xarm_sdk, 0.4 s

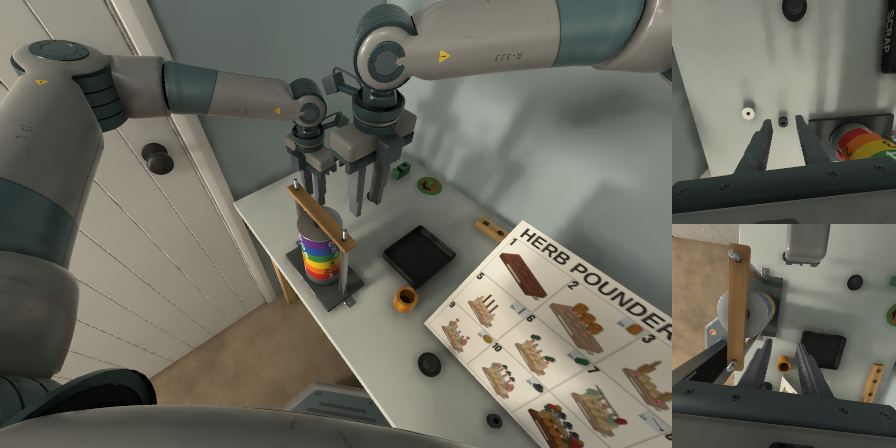R 482 4 244, -1 0 -100, 71 -70 0, 39. L 619 138 98, 0 0 -100, -65 -76 0, 39. Base. Head 8 52. Camera 131 11 625, 61 9 -79, 14 -99 0
right.set_servo_cartesian([481.9, 4.3, 244.1, -179.8, 0.2, 45.2])
right.set_gripper_position(261)
left.set_servo_cartesian([618.7, 138.2, 97.8, -180.0, -0.2, -40.8])
left.set_gripper_position(259)
base.move(0.0, 0.0, 0.0)
head.move(8.1, 52.0)

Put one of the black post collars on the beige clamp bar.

right.set_servo_cartesian([449.2, -54.2, 177.0, -180.0, 0.4, 45.2])
left.set_servo_cartesian([604.4, 156.8, 90.4, -180.4, 0.2, -32.6])
base.move(-0.1, 0.0, 0.0)
